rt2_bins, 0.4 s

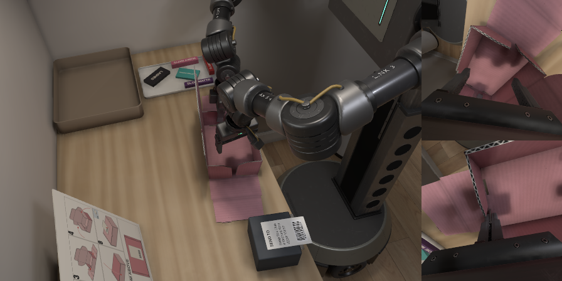R 494 -99 837, 14 -1 -99, 15 99 1, 3. L 490 67 890, -2 -24 -97, 99 15 -6, 92. Camera 714 779 1770, -13 -64 -76, -97 24 -3

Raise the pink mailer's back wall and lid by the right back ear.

0 128 128 128 128 128 128 246 128 159 138 135 139 185 32
